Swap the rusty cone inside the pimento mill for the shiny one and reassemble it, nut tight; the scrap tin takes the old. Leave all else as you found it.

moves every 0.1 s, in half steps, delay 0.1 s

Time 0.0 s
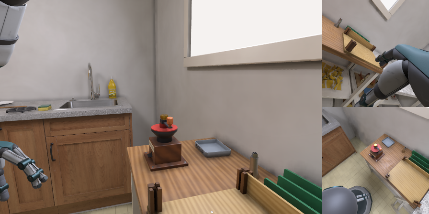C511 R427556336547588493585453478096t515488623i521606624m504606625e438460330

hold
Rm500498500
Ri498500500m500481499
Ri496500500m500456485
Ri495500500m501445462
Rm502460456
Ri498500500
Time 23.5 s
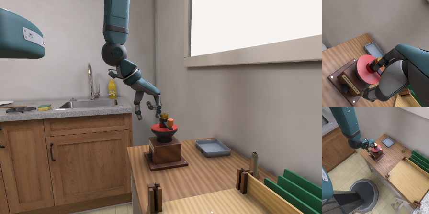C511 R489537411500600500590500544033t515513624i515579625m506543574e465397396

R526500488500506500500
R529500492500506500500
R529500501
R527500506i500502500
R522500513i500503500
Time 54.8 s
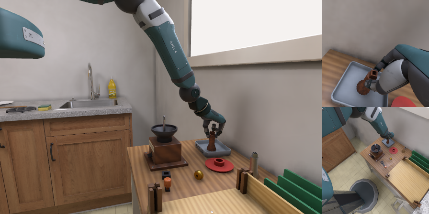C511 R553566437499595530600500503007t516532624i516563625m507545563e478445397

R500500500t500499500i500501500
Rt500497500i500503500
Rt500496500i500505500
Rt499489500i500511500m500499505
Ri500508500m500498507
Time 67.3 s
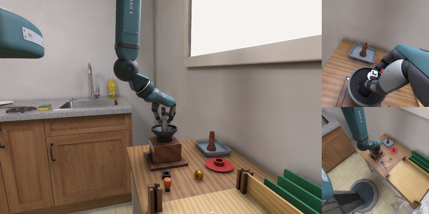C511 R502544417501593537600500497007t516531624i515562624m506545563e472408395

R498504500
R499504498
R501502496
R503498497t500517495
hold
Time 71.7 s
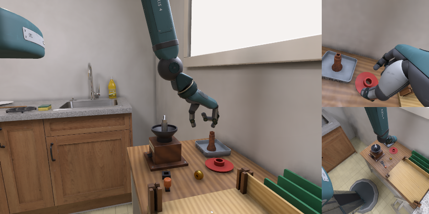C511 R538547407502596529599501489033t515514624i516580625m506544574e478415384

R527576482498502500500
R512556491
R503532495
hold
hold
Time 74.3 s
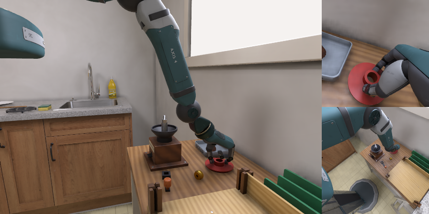C511 R551577404503596527599500487019t516522625i515570625m506544574e483448381

Rt500504499i501497499
Rt500508498i501491498m500500498
Rt501512497i502486497m500500497
R500500500m500500497
R498488500t500513497i501487497m500500497
R498466500t500509498i500491498m500500497
R498438501t500505499i500495499m500500497
R490412506500498500500m500500497
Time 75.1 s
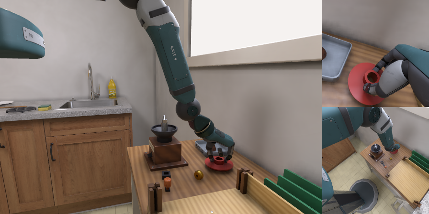C511 R550575404504596527599500487017t515524624i515569625m507544570e483445381

R481398512t501507499i501493499m500500497
R470396515500496500500t501509498i501492498m500500497
R456402520500494502500t501510498i501490498m500500497
R445408526500492502500t501511498i502489498
R433416529500492502500t501512497i502488497m500501498
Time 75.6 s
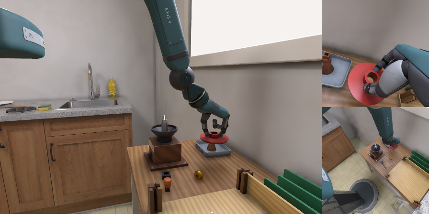C511 R546552406504596527599499489018t515524624i515569625m507544565e480420383

R423426531500490502500t501513497i502487497
R412436533500488500500
R406448531500488500500
R400458530500488502500
R397470527500488502500
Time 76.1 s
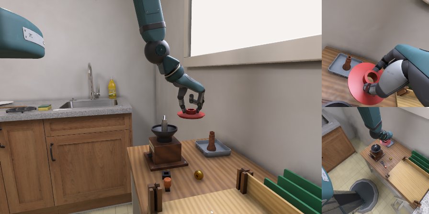C511 R526533412502596527600499498018t515524624i515569625m507545563e469398387

R407484521500488502500
R426498515500492502500
R454510512502494500500
R480520506
R495520503
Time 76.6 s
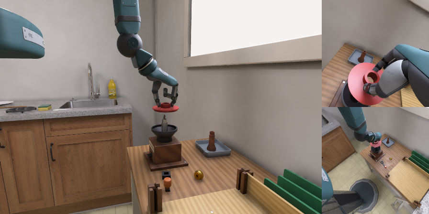C511 R503528417499596527600499507018t515524624i515569625m507545563e463392391

R500510502500500502500
hold
hold
R500514500
R502532500
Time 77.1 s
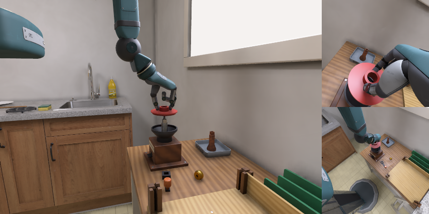C511 R502531417498596527600500507018t515524624i515569625m507545563e464394392

R502540500
R500538500
R498530500
R500522500
hold
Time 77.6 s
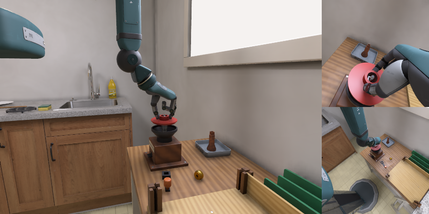C511 R502540417498596527600500507018t515524624i515569625m507545563e469402394

hold
hold
R499500498
R499502498
R500512500
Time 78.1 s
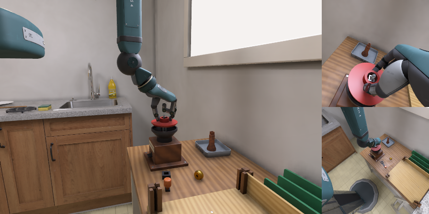C511 R502541417498596527600500507018t515524624i515569625m507545563e470404395

R500522500
R500526500
R500522500
hold
R500502500
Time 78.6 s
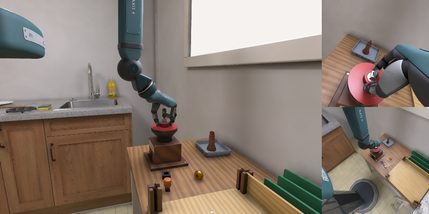C511 R502546417498596527600500507018t515524624i515569625m507545563e472409395

hold
Rt502513497
Rt502510498i501491498
Rt500503499i500497499
Rt500499500i500501500
R500502500t500497500i500503500
Rt500495500i500505500
Rt500490500i500511500m500499505
Rt499489500i500511500m500498507
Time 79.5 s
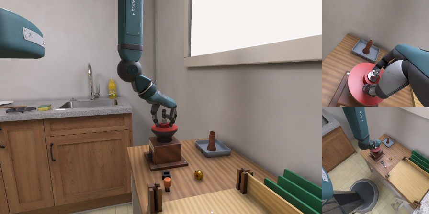C511 R502547417498596527600500507021t516522624i515571625m507545563e472409395

Rt499490500i500510500m500498508
Rt499493500m500500506
Rm500501504
R500498500t500500501i500499500
R500482500t500508500i500495500
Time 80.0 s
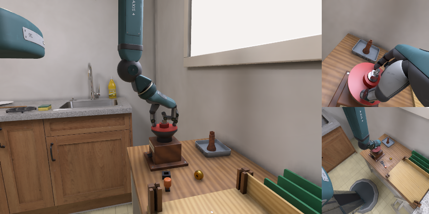C511 R502547417498596527600500507039t515510624i515584625m507543573e472409395

R501466496t501514499i501489500m500500497
R501468480498502500500t501516498i501487499
R502482457494502499500t500497500i500501500m500500501
R502508433490504500500
R499532418488506499500
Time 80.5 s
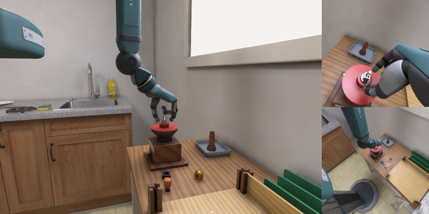C511 R503541413499597526600500506021t516523624i516573625m507544571e470403392

R496552413488506499500
R493562416488504499500
R492572428490504500500
R493578443492504500500
R494570464494502501500
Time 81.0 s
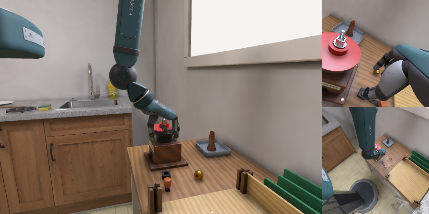C511 R502552394500599516600500503033t515514624i515579625m507544574e479415381

R496554481
R498528491
R499510496
hold
hold
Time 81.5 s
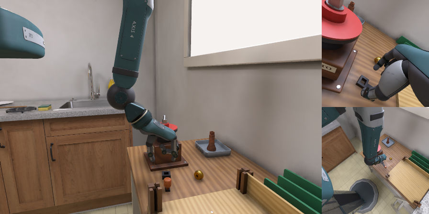C511 R501566387500599513600500501033t515514624i515579625m507544574e483427378

R508518502t500501500
R512540503498498500500t500505500i500496500
R512552503t500503500i500497500
R508552502t500505500i500495500
R504542501t500499500i500499500
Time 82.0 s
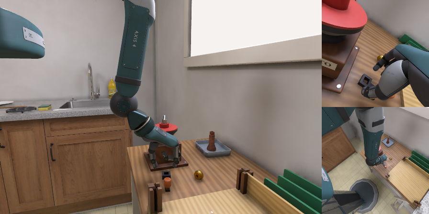C511 R502573388500599512600500502028t515517624i515577625m507544574e483433378

R500528500500500500500t499500500
R500514500t500499500
hold
hold
hold
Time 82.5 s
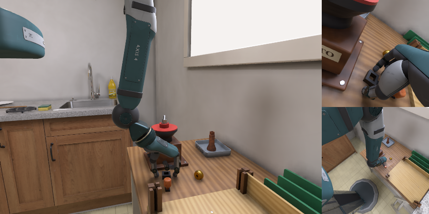C511 R503580388500599512600500502027t515517624i515576625m507544574e484440379

Rt500505500i500495500
hold
Rt500505500i500495500
Rt500504500i500495500
Rt500504500
Rt500504500i500495500
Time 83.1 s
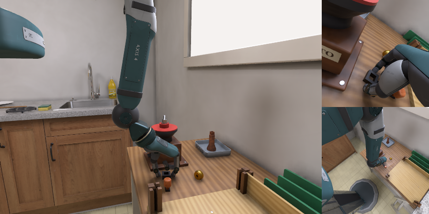C511 R503580388500599512600500502018t515523624i515569625m507544574e484440379

Rt500504500i500495500
Rt500504500i500495500
Rt500501500i500499500
Rt501512496i502488496m500500499
Rt502524492i504477491m500500497
Rt503531487i505470486
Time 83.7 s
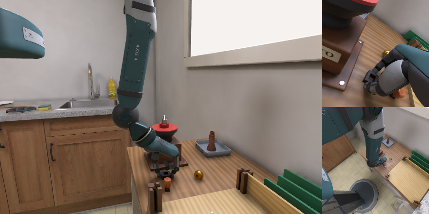C511 R503580388500599512600500502012t515527624i515565625m507544574e484440379

R500488500i505471487m500500497
R500468500t503531488i504471487m500500497
R501442504500498500500t503530488m500500497
R502420509m500500497
R502404517500496500500
